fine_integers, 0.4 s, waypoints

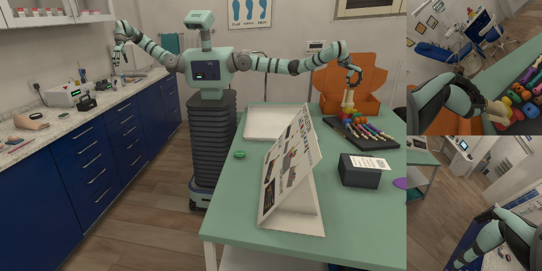R 392 -400 396, 0 0 -100, 100 0 0, 81, tips 13 -10 103, 18 89 104, 3 90 105. L 254 810 228, 0 1 -100, 31 -95 -1, 23, tips 13 -21 104, 18 -56 105, 3 -58 105. Base. Camera 1639 436 600, -86 -27 -44, -27 96 -8
39161,-40031,39637,-22204,-22196,-32,8060,1260,-1036,10329,1783,8899,10428,339,8962,10528,25392,80976,22834,-30965,-4903,-45,2275,1265,-2145,10436,1846,-5551,10515,311,-5808,10542,0,0,0

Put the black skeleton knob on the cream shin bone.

39156,-40085,39611,-22202,-22193,-32,8060,1258,-1031,10331,1785,8896,10429,337,8961,10529,25440,80967,21950,-30975,-4905,-39,740,1374,-3898,9928,1760,-4618,10259,373,-4903,10236,-20,8,-3
